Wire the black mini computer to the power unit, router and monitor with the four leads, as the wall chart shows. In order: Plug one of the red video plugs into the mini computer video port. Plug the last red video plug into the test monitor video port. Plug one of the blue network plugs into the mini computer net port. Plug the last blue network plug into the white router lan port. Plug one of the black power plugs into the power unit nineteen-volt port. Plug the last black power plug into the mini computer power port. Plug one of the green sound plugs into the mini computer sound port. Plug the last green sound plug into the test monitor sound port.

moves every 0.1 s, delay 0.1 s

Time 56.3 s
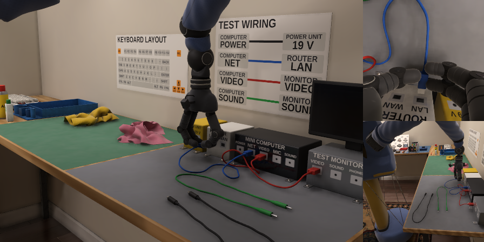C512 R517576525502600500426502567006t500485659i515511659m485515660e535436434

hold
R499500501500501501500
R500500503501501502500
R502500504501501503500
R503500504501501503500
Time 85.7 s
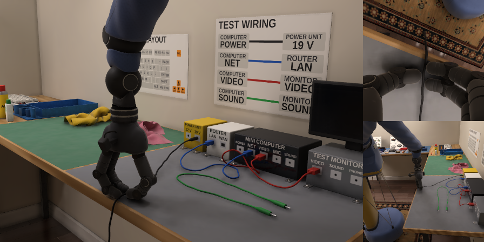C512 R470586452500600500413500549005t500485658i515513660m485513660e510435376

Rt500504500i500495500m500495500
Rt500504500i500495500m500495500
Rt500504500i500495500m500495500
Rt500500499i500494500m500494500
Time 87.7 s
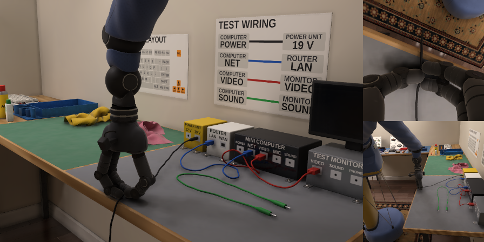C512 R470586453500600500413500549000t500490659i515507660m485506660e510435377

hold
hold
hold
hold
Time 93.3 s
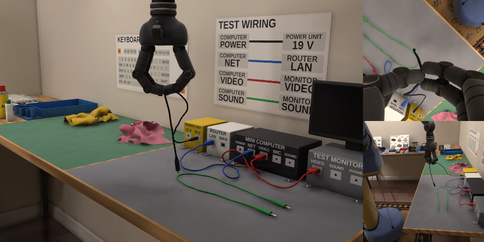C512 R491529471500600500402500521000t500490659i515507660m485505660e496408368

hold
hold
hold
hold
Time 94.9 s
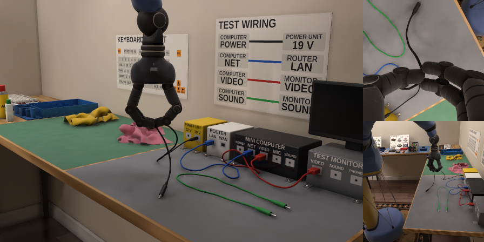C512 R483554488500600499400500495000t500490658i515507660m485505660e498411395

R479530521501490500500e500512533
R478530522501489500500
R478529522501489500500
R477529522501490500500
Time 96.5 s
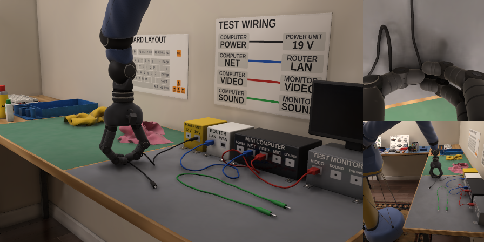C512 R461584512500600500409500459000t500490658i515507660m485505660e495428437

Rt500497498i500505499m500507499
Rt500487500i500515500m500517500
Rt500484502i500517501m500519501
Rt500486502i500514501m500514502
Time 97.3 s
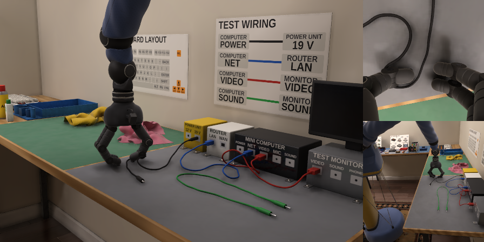C512 R461584512500600500409500459028t500474658i515525660m485524660e495428437

hold
R498497499
R498492499
R500485498500498500500
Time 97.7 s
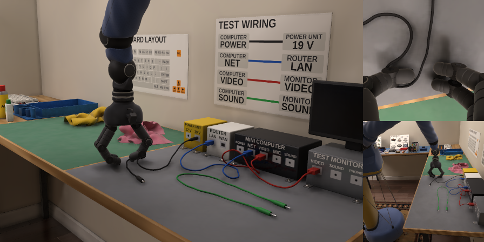C512 R461584512500600500409500459028t500474658i515525660m485524660e495428436

R502479495500494500500
R504478491500489500500
R505481488500485500500
R506486489500486500500
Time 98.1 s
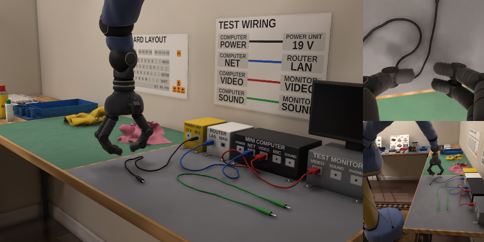C512 R462575510500600500414500449028t500474658i515525660m485524660e494423431

R504491492500489500500
R501496495499494500500
hold
hold
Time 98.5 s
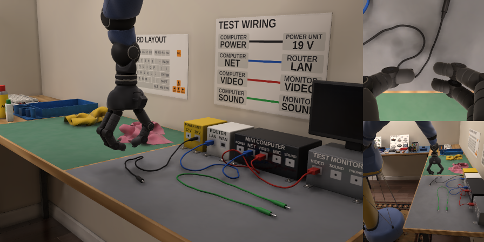C512 R464572507500600500422500438028t500474658i515525660m485524660e494419426

hold
R499499499
hold
R500500498 B500501501
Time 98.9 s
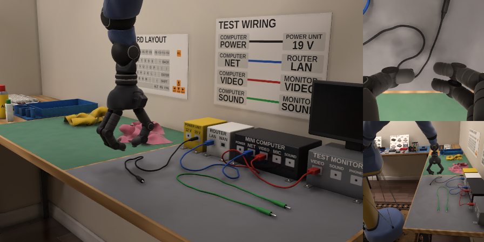C512 R464572507500600500421499438028t500474658i515525660m485524660e494419427

R500501497 B501501501
R500500497 B502501501
R501500496 B502502501
R502500494 B502503502
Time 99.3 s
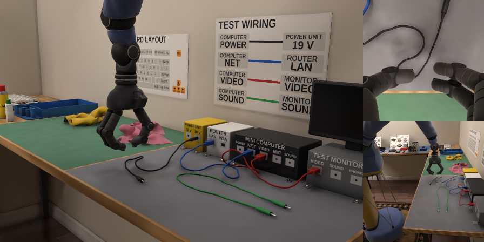C512 R464572507500600500422500438028t500474658i515525660m485524660e494419427

R502500493 B503503502
R502500493 B504503503
R503500492500501500500 B504503503
R503500491e506502487 B504503503
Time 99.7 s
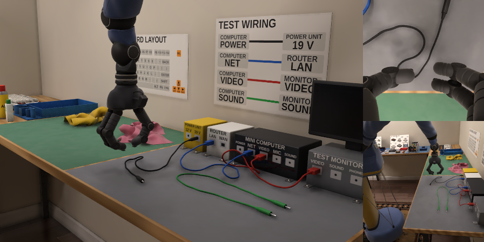C512 R464572507500600500422500437028t500474658i515525660m485524660e494419427

R503500490e506502486 B504504503
R503501489500501499500 B505505504
R504500489 B505505504
R504500489500501500500 B505505504
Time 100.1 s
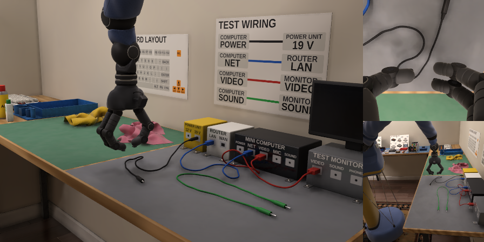C512 R464572506500600500422500438028t500474658i515525660m485524660e495420426

R505500487 B506505505
R505500486500501500500 B507506505
R506500486 B507506505
R506501486500501500500 B507506505
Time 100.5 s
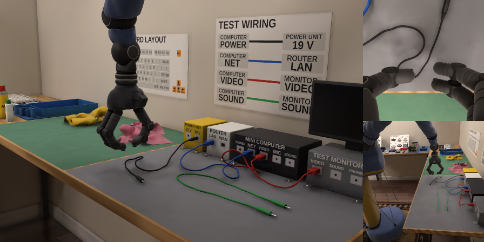C512 R464572506500600500422500438028t500474658i515525660m485524660e496420426

R506500485500501500500 B507506506
R507500484500502499500 B507507506
R506500484 B507507506
R506500483500501500500 B508507506
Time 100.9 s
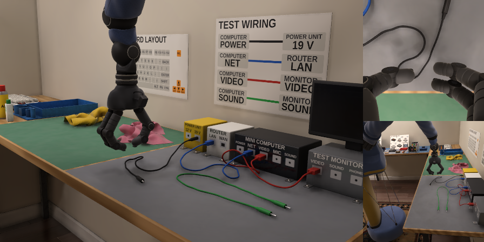C512 R464572506500600500422500438028t500474658i515525660m485524660e497421426

R507500483500501500500 B508507506
R508500483500501500500 B508508506
R507501482499501500500 B508508506
R507500482499502500500 B509508506
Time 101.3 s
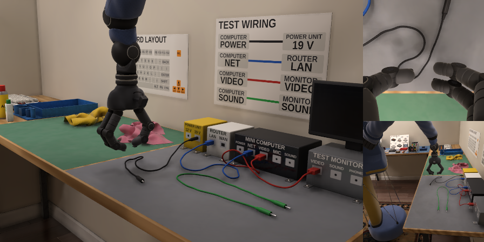C512 R464572506500600500422500438028t500474658i515525660m485524660e497422425

R507500482 B509508507
R508501481500501499500 B509508507
R508500481500501499500e508507473 B509508507
R508500481500502500500e508508472 B509508507
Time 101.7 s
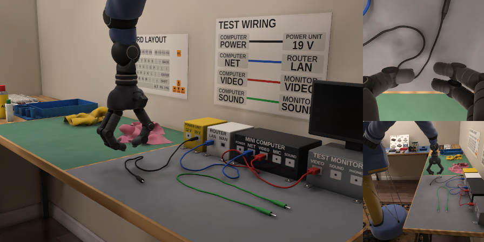C512 R464572506500600500422500438028t500474658i515525660m485524660e497423425

R508500481e506506473 B508508507
R508500481e505505474 B509508507
R507500481500501499500e505507474 B509508507
R507500482500502499500 B509508506
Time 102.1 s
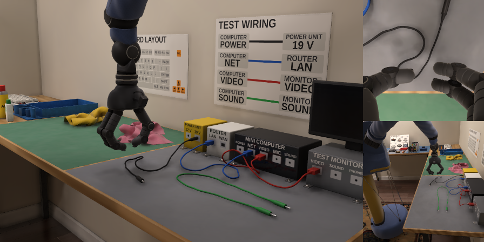C512 R464572506500600500422500437028t500474658i515525660m485524660e498426422

R508500482 B509508506
R508500481499501500500 B509508507
R508501482499502500500 B508508507
R507501482 B508508506
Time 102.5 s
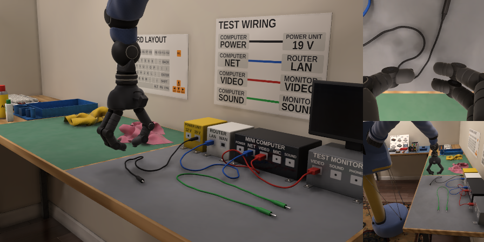C512 R464572506500600500422500438028t500474658i515525660m485524660e498430420

R507500483 B508508506
R507500483500501499500 B508507506
R507500483 B508507506
R507500483500502500500 B508507506
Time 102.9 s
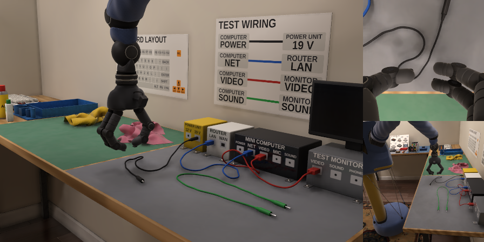C512 R464572506500600500422500438028t500474658i515525660m485524660e498434418

R507500484 B508507506
R506501485 B507507506
R505501485499501499500 B507507506
R505500485 B507506505
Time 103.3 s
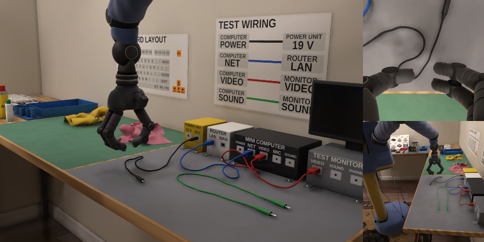C512 R464572506499600500422500438028t500474658i515525660m485524660e498440414

R505500486 B507506505
R505500487500501500500 B506506505
R504500488e501514479 B505505504
R504500489500501500500 B505505504
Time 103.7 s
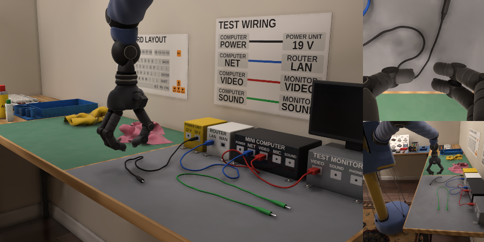C512 R464572506500600500422500438028t500474658i515525660m485524660e497445412

R504501489 B505505504
R503500491499501499500 B505504504
R503500492 B505503503
R503500492 B504503503
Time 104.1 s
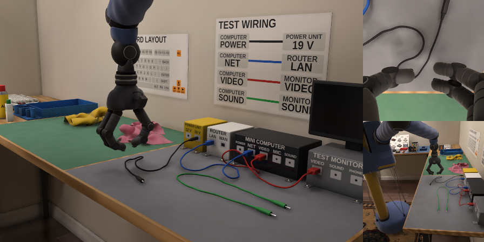C512 R464572506500600500422500438028t500474658i515525660m485524660e496449411

R503501492500501500500 B503504502
R502500493 B503503502
R501499494 B503502502
R501500496 B502502502
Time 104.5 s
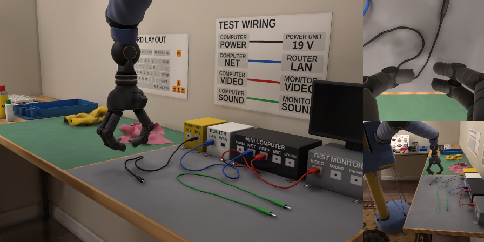C512 R464572506500600500422500438028t500474658i515525660m485524660e494448411

R501501496 B502502502
R500500497
B501501500
hold
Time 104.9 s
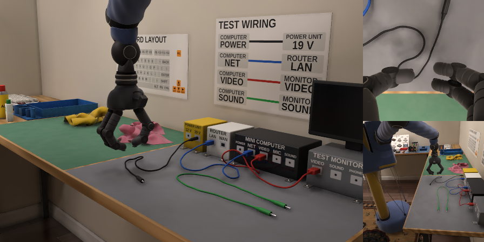C512 R464572506500600500422500438028t500474658i515525660m485524660e493446411

R499500499
hold
hold
R499500499500501500500t500502500i500499500m500499500
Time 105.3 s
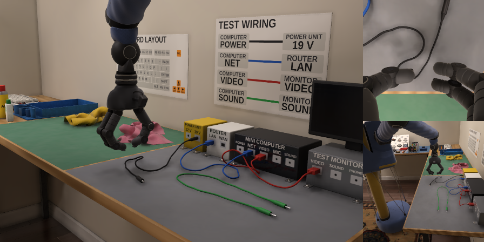C512 R464572506500600500422500438028t500474658i515525660m485524660e493446411

R499500498500506500500
R500500496500513500500t500504499i500497499m500497499
R501500494500522500500t500501500i500499500m500499500
R503499492500530500500t500503499i500497499m500497499
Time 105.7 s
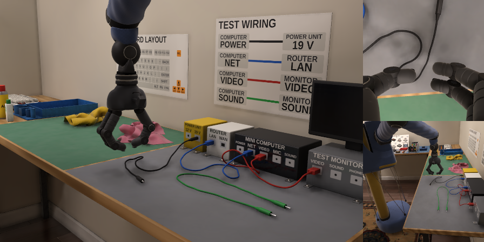C512 R465572505500600500414500449023t500477658i515523660m485523660e492445411

R503499490500534500500t500501501i500498501m500498501
R503499490500536500500t500501500i500498500m500498500
R503500490500535501500t500500501
R503500489500535501500
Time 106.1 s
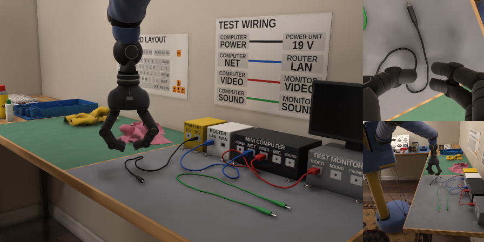C512 R466571501499600500400499496020t500478658i515521660m485521660e491442407

R503500489500535500500
R503499490500535500500
R503499490500536500500
R503500490500536500500
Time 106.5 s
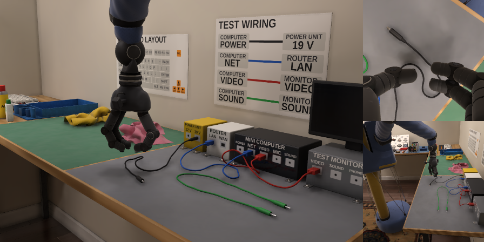C512 R468571497499600500411499546020t500478659i515521660m485520660e488439403

R504500489500535500500
R503500489501534501500
R503499490501535500500
R503499490500536500500
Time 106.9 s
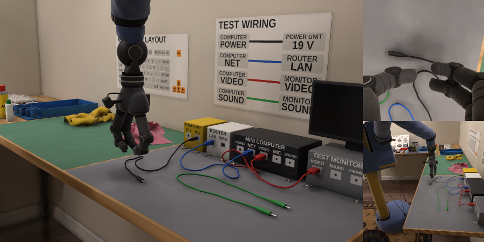C512 R470571493499600502445498584020t500478659i515521660m485520660e486435398

R503499490500535500500
R503500490501535500500
R503500490501535500500
R503500489500535500500
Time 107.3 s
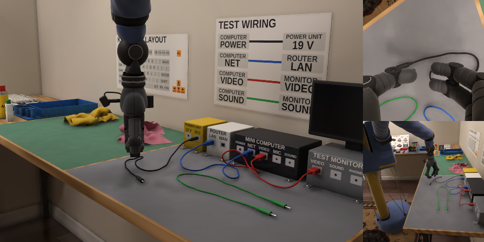C512 R471571489500600503494497600020t500478659i515521660m485520660e483432394

R503499489500535500500
R503499490500536500500
R503500489500536500500e492488492
R503500490501534500500
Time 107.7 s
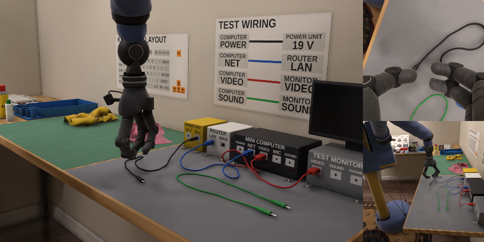C512 R473571484501600502544498590020t500478659i515521660m485520660e481429391

R503499491501532499500
R502500492500528499500
R501500494500520500500
R500500496500513500500
